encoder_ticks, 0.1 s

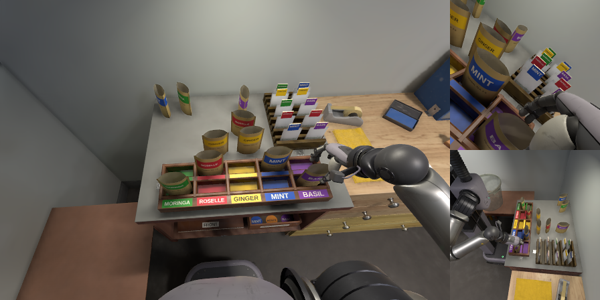R joints 132 117 52 140 -110 -71 33, 355 -272 109, -5 18 -98, 100 -2 -5, 52, tips 12 7 105, 20 72 106, 5 71 106, -8 34 55. Torso joints 790. Base. Head -4 57. Camera 119 -7 589, 54 -4 -84, -7 -100 0
3554,3382,2645,3641,799,1244,2422,52,12,7,105,20,72,106,5,71,106,-8,34,55,790,0,0,2048,2002,2696

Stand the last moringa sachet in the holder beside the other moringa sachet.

3574,3367,2687,3643,844,1204,2430,52,13,7,105,19,71,106,5,71,105,-8,34,54,790,0,0,2048,2002,2696
